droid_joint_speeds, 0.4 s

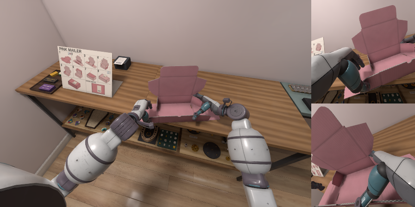R joints 32 20 -10 99 67 -66 32, 679 -66 57, -19 87 -47, 98 12 -17, 119, tips 21 -44 130, 30 160 130, 6 160 131. L joints 13 30 -20 136 -5 -69 58, 561 160 69, 39 -21 -90, -91 -27 -32, 61, tips 22 -17 153, 30 -98 154, 6 -98 155. Torso joints 516. Base. Head 14 49. Camera 160 19 636, 64 16 -75, 25 -97 0

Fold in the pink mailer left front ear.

[-0.01, 0.00, 0.00, 0.02, 0.00, 0.00, 0.00, 0.00, 0.000, 0.000, 0.000, 0.000, 0.000, 0.000, 0.000, 0.000, 0.000, 0.39, -0.23, -0.28, -0.31, -0.25, -0.05, -0.18, 0.50, -0.001, -0.003, 0.000, 0.000, 0.000, 0.000, 0.000, 0.000, 0.000, -0.001, 0.000, 0.000, 0.000, 0.00, 0.00]
